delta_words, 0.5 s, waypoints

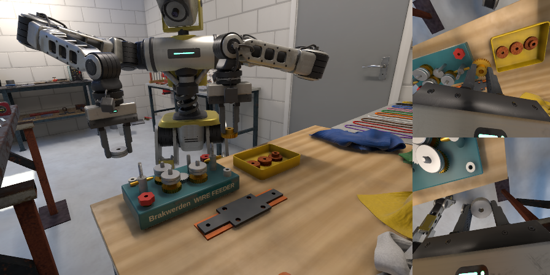R -238 215 556, 0 100 0, -84 0 -55, 43. L 55 184 610, 0 100 0, 100 0 6, 23. Base. Camera 327, -1 32 95, 100 5 0

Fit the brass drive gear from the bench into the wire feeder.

R up 1 close 10 L left 99 up 1 near 57 ccw 26 close 22
